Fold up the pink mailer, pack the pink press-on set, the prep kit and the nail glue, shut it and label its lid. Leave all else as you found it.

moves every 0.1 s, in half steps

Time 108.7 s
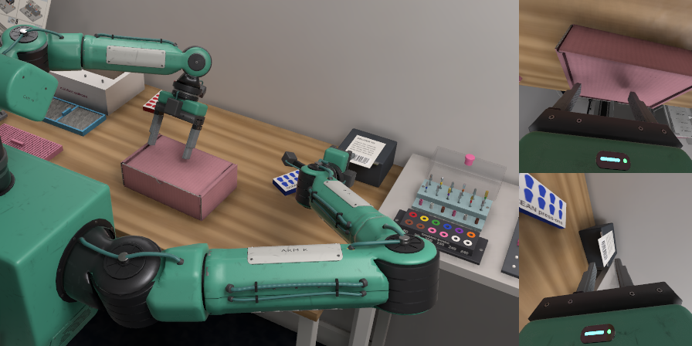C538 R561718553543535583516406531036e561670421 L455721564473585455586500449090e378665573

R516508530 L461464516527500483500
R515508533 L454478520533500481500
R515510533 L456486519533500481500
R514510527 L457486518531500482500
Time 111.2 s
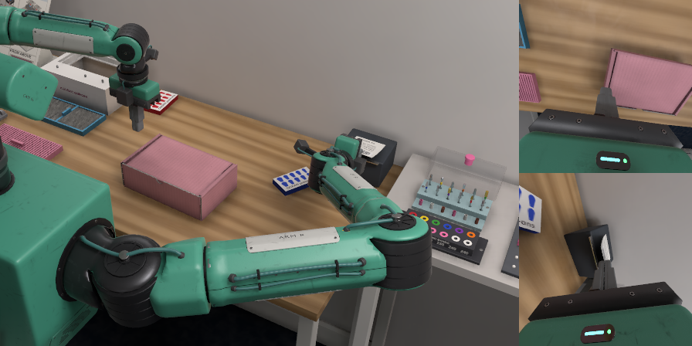C538 R567716564543534583516406530000e560669431 L438712572500600500586500449000e344651574

R486422491500498500500e496462488
R465418507503488501500e495460494
R436422524507474501500e496472500
R406446540512462501500e497490515
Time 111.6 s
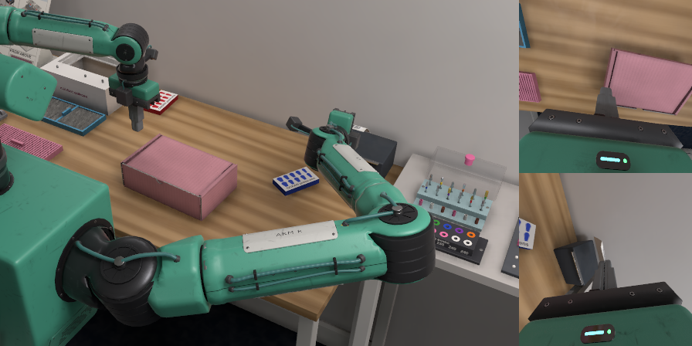C538 R557700567531531590512405529000e559662428 L437712572500600500586500449000e344651574

R383470547514452502500
R370484540513448502500
R366484529510446502500
R362488513509444500500
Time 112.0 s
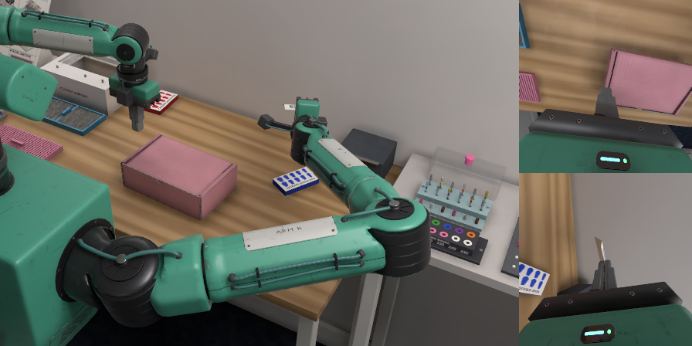C538 R529696575494524597503403524000e559664434 L438712572500600500586500449000e344651574

R360492500506442499500
R363498488504442498500
R364502476501442497500
R366512464498440496500
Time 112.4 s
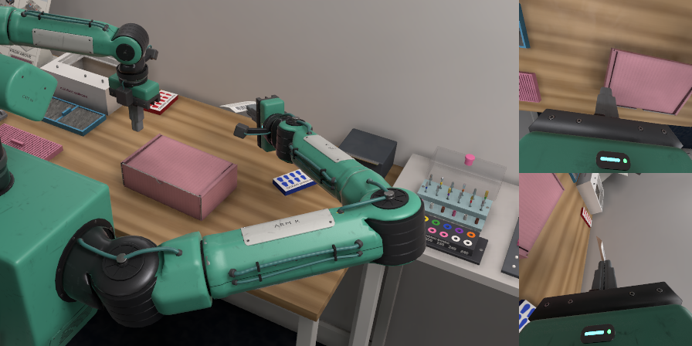C538 R499696572454522586492403521000e558663439 L437712572500600500586500449000e344651574

R371518452496440493500
R381524440494440489500
R393528434492444488500
R417526440492454488500
